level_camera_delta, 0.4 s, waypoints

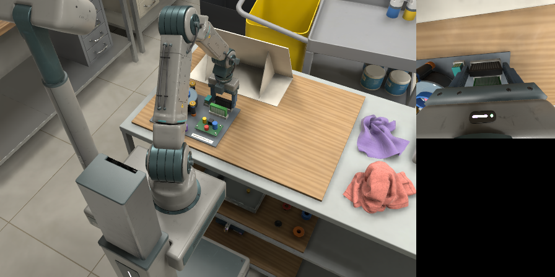R 25 1121 1130, 0 100 0, 88 0 -48, 78. Base. Camera 1180, -3 77 64, 100 3 0

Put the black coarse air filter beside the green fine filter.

R498459495500500500500 B500500500
